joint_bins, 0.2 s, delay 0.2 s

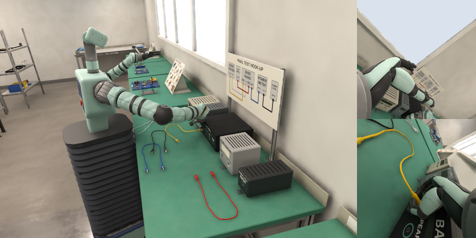R joints 49 65 -56 81 123 -55 -58, 533 -298 887, 22 -5 -97, 22 98 0, 5, tips 16 27 90, 15 51 92, 6 38 53. L joints 31 66 -1 117 121 -32 80, 468 194 1312, -2 -98 18, -100 2 3, 81, tips 13 10 103, 18 -89 104, 3 -89 105. Torso joints 294. Base. Camera -135 -1375 1553, 40 82 -42, 88 -46 -7

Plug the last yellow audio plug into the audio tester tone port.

131 143 132 149 123 133 143 50 128 130 128 128 128 128 128 128 130 128 128 128 128 128 128 128 255 128 128 128 128 128 128 128 128 128 128 128 128 128
